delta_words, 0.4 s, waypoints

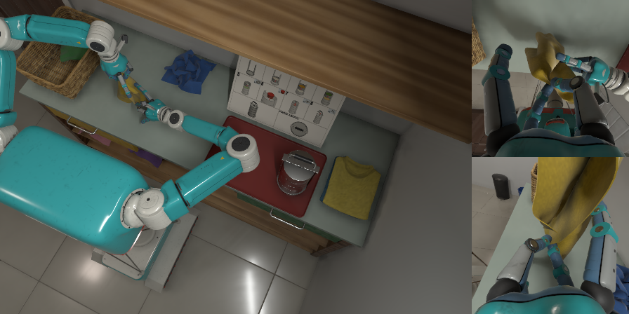R -373 1194 655, -80 32 51, 60 44 67, 0, tips 0 -6 125, 77 0 121, 0 1 126, -82 0 120. L -400 1056 680, -1 100 -1, 91 1 41, 0, tips 0 10 121, 75 0 122, 0 -3 122, -76 0 121. Base. Camera 1330, 0 94 34, 100 0 0

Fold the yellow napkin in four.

R right 4 up 6 near 2 tipaway 1 ccw 3 tipright 5t500532474i499500501m500458460r496500497 L left 8 down 7 away 3 ccw 2t500478483i500500500m500532469r499500500
